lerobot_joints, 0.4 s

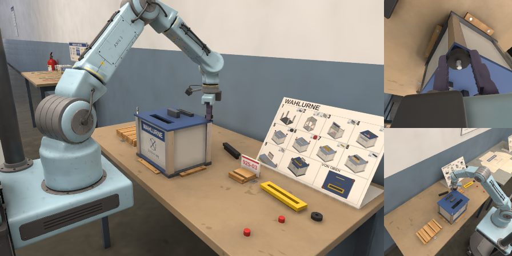R joints -23 40 -25 94 5 58 24, 603 66 1012, 0 0 -100, -76 -65 0, 30. Torso joints 587. Camera -97 -738 1297, 58 76 -31, 80 -60 1
{"j1.pos": -23.2, "j2.pos": 40.4, "j3.pos": -24.7, "j4.pos": 94.1, "j5.pos": 5.0, "j6.pos": 58.3, "j7.pos": 23.9, "grip.pos": 42, "t1.pos": 587.1}

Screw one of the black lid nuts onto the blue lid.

{"j1.pos": -30.7, "j2.pos": 44.4, "j3.pos": -39.8, "j4.pos": 93.7, "j5.pos": 16.0, "j6.pos": 63.7, "j7.pos": 65.2, "grip.pos": 0, "t1.pos": 587.3}
